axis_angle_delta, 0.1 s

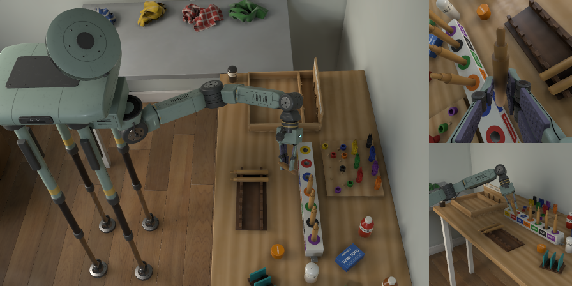R 842 -148 136, -4 -59 -81, -84 46 -29, 19. Base. Camera 718 -1300 1680, -8 63 -77, 100 4 -7

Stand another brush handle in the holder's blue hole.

position: 1.9 0.3 0.3; rotation: -0.60 0.52 0.60 9.1; gripper: 1.0
base: 0.0 0.0 0.0
